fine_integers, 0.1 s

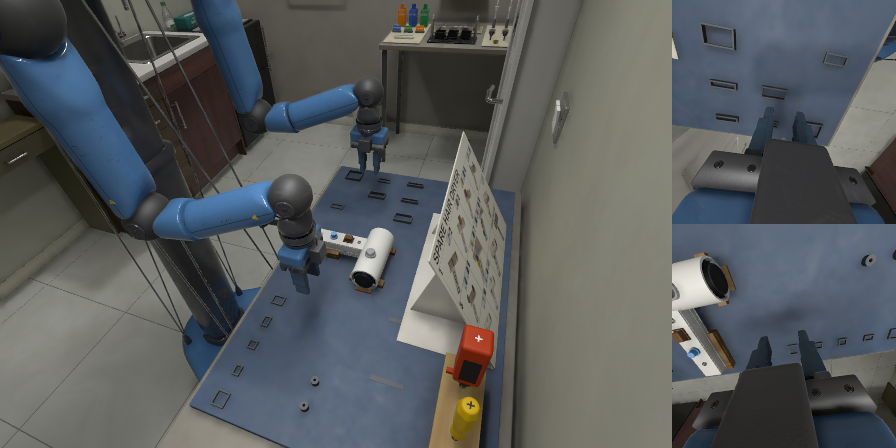R 419 -160 961, 0 1 -100, -2 -100 -1, 40. L 424 274 953, 0 0 -100, -100 3 0, 30. Base. Camera 691 -586 1566, -31 67 -68, 93 35 -8
41863,-16039,96055,-31326,322,25,4038,42376,27440,95311,-21926,22489,-45,2966,0,0,0

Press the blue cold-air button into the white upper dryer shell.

41939,-16526,95227,-31410,341,42,4038,42364,27450,95312,-21924,22488,-43,2966,-11,2,0
